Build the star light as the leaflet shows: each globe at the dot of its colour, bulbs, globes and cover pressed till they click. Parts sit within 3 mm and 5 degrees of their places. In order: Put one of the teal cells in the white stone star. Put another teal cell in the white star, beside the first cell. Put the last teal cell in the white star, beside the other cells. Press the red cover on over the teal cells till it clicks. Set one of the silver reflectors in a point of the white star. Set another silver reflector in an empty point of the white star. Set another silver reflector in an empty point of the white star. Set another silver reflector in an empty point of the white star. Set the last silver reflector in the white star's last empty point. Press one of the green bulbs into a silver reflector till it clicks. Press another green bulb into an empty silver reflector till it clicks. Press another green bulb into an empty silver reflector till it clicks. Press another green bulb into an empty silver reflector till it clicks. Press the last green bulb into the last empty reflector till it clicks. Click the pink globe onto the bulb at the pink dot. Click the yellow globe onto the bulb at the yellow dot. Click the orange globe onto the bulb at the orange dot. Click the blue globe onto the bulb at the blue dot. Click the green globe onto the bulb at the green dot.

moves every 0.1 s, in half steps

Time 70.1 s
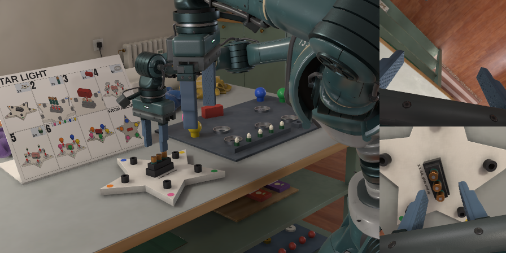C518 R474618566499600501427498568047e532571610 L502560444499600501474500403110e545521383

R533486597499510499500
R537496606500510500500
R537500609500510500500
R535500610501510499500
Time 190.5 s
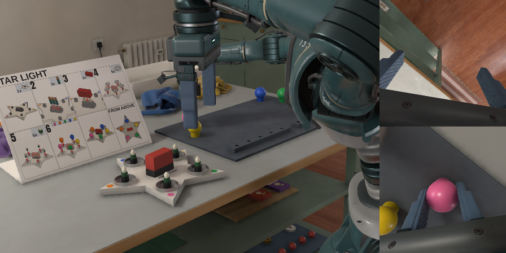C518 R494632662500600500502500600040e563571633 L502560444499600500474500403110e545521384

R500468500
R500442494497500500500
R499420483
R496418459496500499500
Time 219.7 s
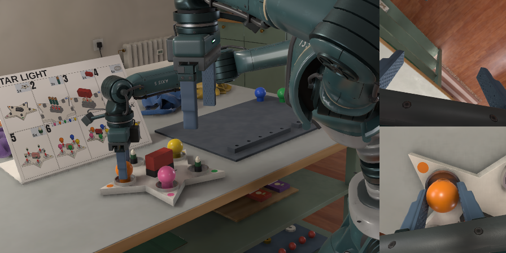C518 R454629549500600499503501600042e519571587 L502560444499600500474500403110e545521384

R501494501
hold
hold
R501494501501500499516
hold
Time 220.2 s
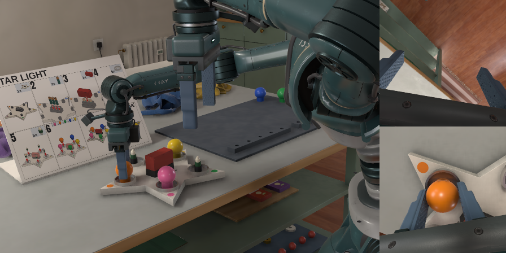C518 R454629549500600499503501600043e519571587 L502560444500600500474500403110e545521384

hold
hold
R499490499
R500468500
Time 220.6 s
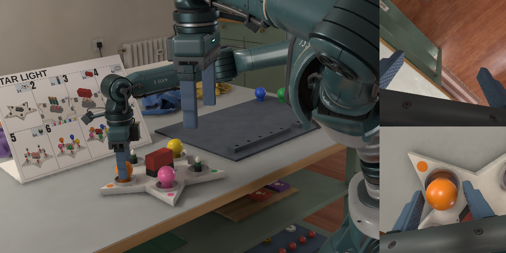C518 R454628550501600500503500600058e519571586 L502560444499600500474500403110e545521384

R509448508
R523438526500502500500
R541446547500504500500
R559468566500504500500
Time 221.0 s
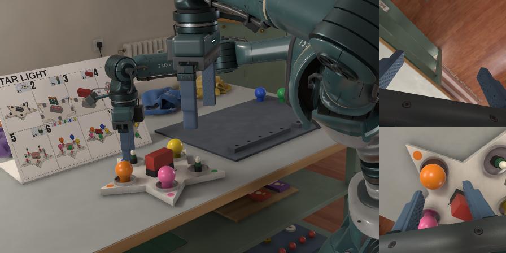C518 R458616555500600500504500600058e522566595 L502560444499600501474500403110e545521384

R572486578500504500500
R577496582499504499500
R575500584499504499500
R575502584500504497500
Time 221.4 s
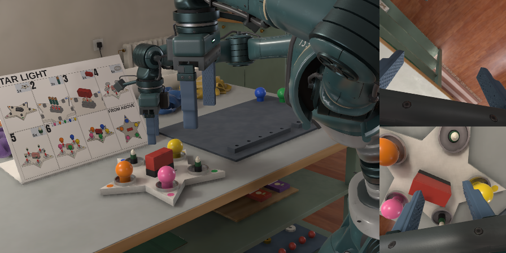C518 R474614572499600499507501600058e535567615 L502560444500600501474500403110e545521384

R577502582500504497500
R577502582501504499500
R575502584500504500500
R575502584499504499500
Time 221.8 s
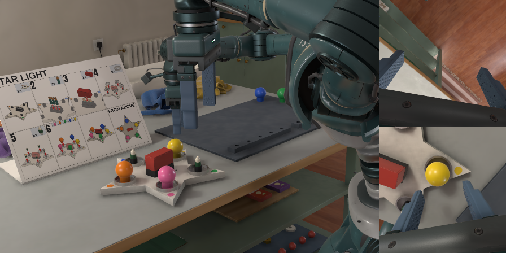C518 R490614589499600500510500600058e553566629 L502560444499600501474500403110e545521384

R575502584500504497500
R577500582501504499500
R575500581500504500500
R574500583500504500500
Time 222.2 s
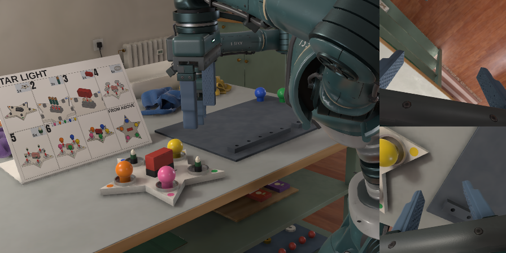C518 R506614607499600500513500599058e575564637 L502560444499600501474500403110e545521384

R574502583501504499500
R574500583501504499500
R575500584499504499500
R575500584500506500500
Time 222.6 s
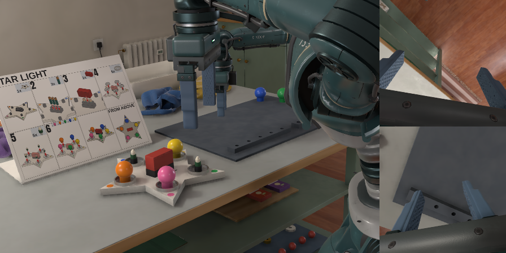C518 R522615624500600500515500599058e595559639 L502560444499600501474500403110e545521384

R575500584
R575500581501504499500
R575500581
R574500583500504500500
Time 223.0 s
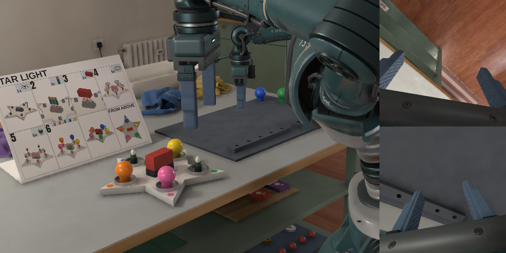C518 R538615642500600500518500598058e612552637 L502560444499600501474500403110e545521384

R575500584500504500500e554484482
R575502584500504500500
R574500583500504500500
R575500581501504499500
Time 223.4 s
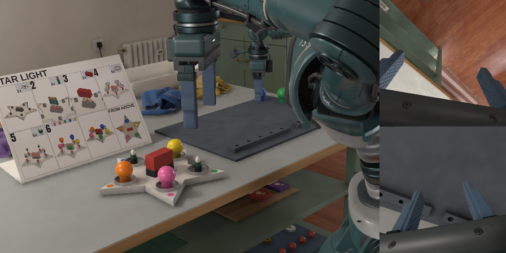C518 R554615659500600499521501598058e623549633 L502560444499600500474500403110e545521384

R574500583501504499500
R575500584500504500500
R574500583500504500500
R575500584501506499500
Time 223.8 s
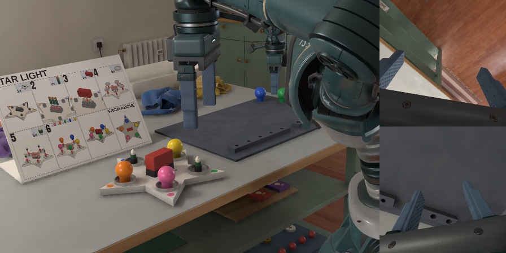C518 R570615677500600499524501597058e627547630 L502560444499600500474500403110e545521384

R574500583e500510500
R574500583503504500500
R572502581501504501500
R571502577500504500500
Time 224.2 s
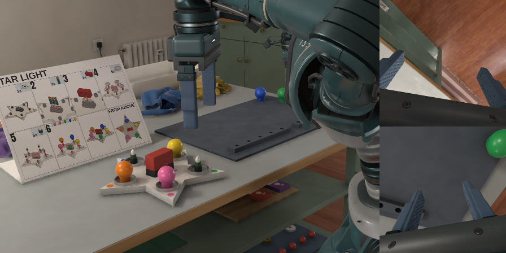C518 R584615692500600500527500596058e625549632 L502560444499600501474500403110e545521384

R559500564
R542500546501502499500
R524500530
R512500516
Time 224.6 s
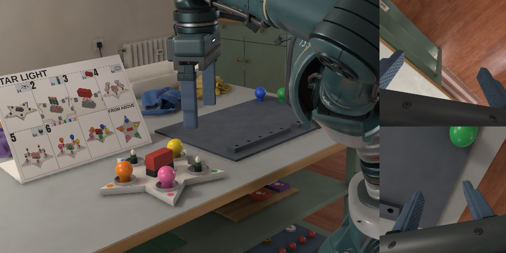C518 R596615705500600499529501596058e619551634 L502560444499600501474500403110e545521384

R506500508
hold
hold
hold
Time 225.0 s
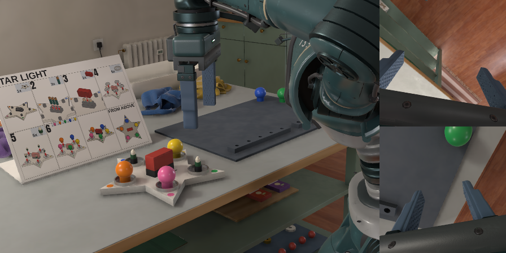C518 R597615706500600500529500596058e618551635 L502560444499600500474500403110e545521384

B499498502
B496493508
B492486517
B489479527
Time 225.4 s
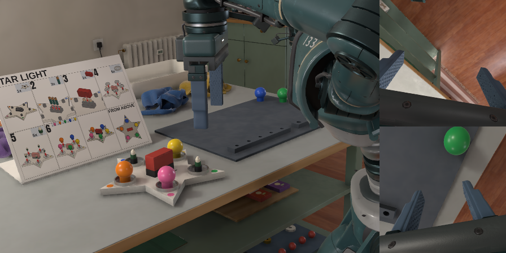C518 R593614709500600500526500597058e617551638 L507560444500600501478500403110e550521385

B486472534
B484468539
B482466541
B482466542
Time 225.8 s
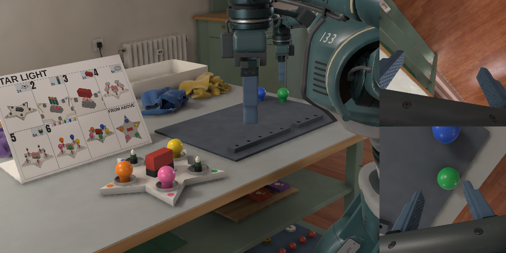C518 R581615719500600500516500599058e612551651 L522560447499600500488500401110e572521392

B483467541
B485470537
B487476531
B491482523
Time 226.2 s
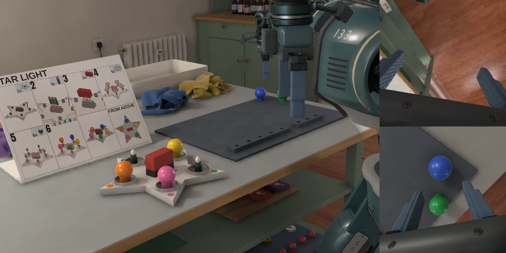C518 R567615728500600500505500600058e605551663 L539560451499600500499500400110e594521402

B494489514
hold
hold
hold
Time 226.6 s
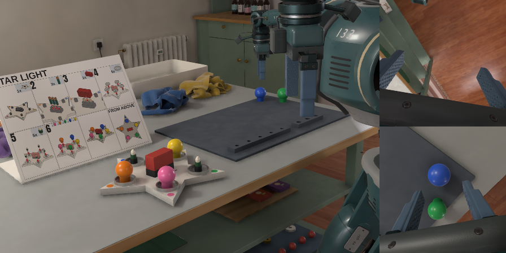C518 R564615729500600500503500600058e603551666 L542560452499600500501500400110e599521405

hold
hold
hold
hold
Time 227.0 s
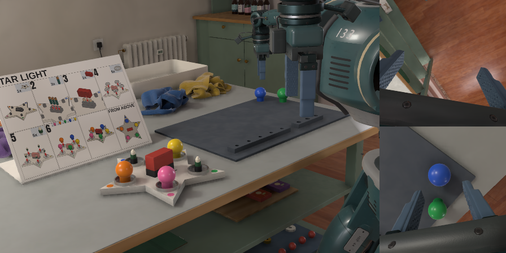C518 R564615729500600500503500600058e603551666 L542560451499600500501500400110e599521404

R499514499
R500528497
R499530499
R499522499
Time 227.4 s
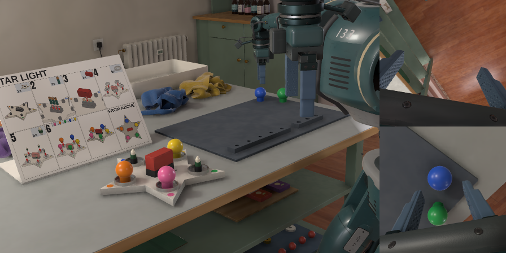C518 R564619729500600500503500600058e603552666 L542560452499600500501500400110e599521404

R499514499
R500510500
hold
hold
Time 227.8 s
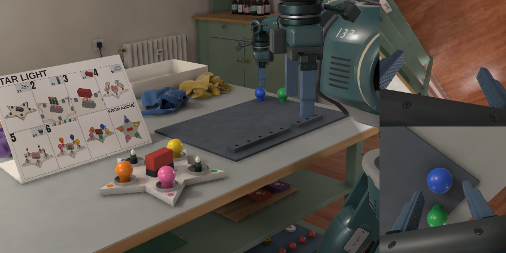C518 R563621729500600500503500600058e602552666 L542560452499600500501500400110e599521404

hold
R496518496
R493536493
R494548495
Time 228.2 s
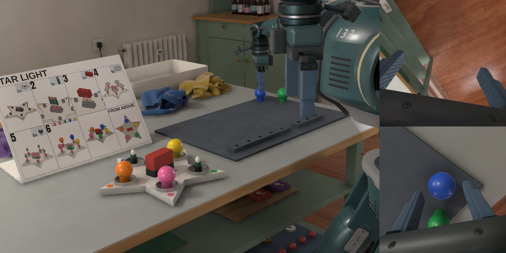C518 R562626728500600500502500600058e601552666 L542560452499600500501500400110e599521404

R499548499
R500536500
R500518500
R500506500
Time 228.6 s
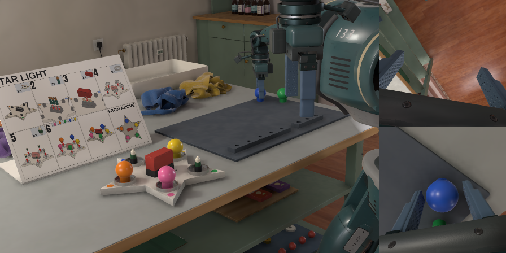C518 R562633728500600500503500600058e598554666 L542560452499600500501500400110e599521404

hold
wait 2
R500500500500500500460
R500500500500500500460
R500500500500500500460
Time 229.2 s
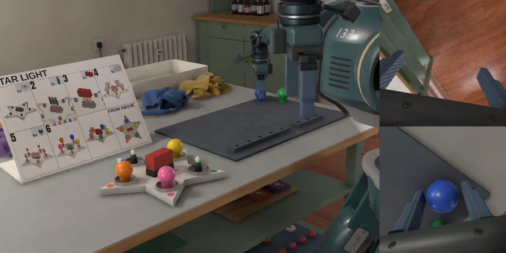C518 R562633728500600500503500600054e598554666 L542560452499600500501500400110e599521404

R500500500500500500460
R500500500500500500490
R500500500500500500490
R500488500500500500490
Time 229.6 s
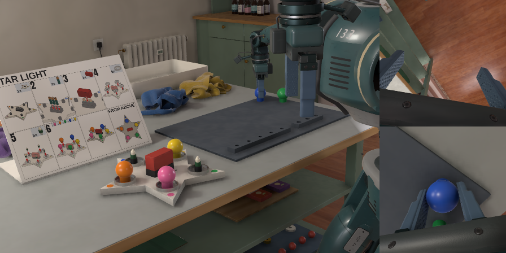C518 R562633728500600500503500600042e598554666 L542560452499600500501500400110e599521404

R500466500
R497442494
R491420486497500500500
R477420466
